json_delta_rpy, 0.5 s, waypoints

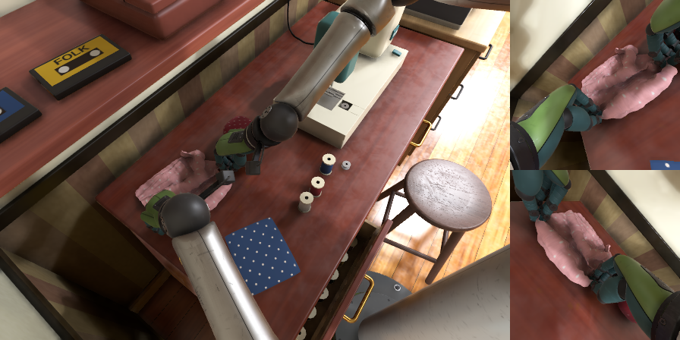R 587 -55 15, 1 1 -100, 99 14 1, 0, tips 16 51 119, 22 60 126, 4 51 123, -12 51 122, -27 53 109. L 621 124 28, -1 0 -100, -97 26 1, 0, tips 13 -40 125, 22 -50 125, 5 -50 126, -13 -47 122, -28 -49 109. Camera 335 288 648, 27 -48 -83, -89 -46 -2

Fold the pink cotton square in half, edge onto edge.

{"right": {"position": {"x": -28.5, "y": 1.2, "z": 64.4}, "rotation": {"roll": -0.7, "pitch": -2.1, "yaw": 4.0}, "thumb": {"thumb_x": 3.9, "thumb_y": 25.0, "thumb_z": -16.0}, "index": {"index_x": -2.7, "index_y": -27.3, "index_z": -12.1}, "middle": {"middle_x": 0.0, "middle_y": -7.1, "middle_z": -3.5}, "ring": {"ring_x": 0.0, "ring_y": -1.3, "ring_z": 0.0}, "little": {"little_x": -0.3, "little_y": -1.3, "little_z": 0.0}}, "left": {"position": {"x": -32.2, "y": 3.3, "z": 59.8}, "rotation": {"roll": -0.3, "pitch": -2.7, "yaw": 9.3}, "thumb": {"thumb_x": 7.8, "thumb_y": -45.0, "thumb_z": -27.0}, "index": {"index_x": -4.1, "index_y": 24.3, "index_z": -13.0}, "middle": {"middle_x": 0.5, "middle_y": 12.1, "middle_z": -6.6}, "ring": {"ring_x": 0.0, "ring_y": -0.2, "ring_z": 0.0}, "little": {"little_x": 0.1, "little_y": 0.0, "little_z": 0.0}}}
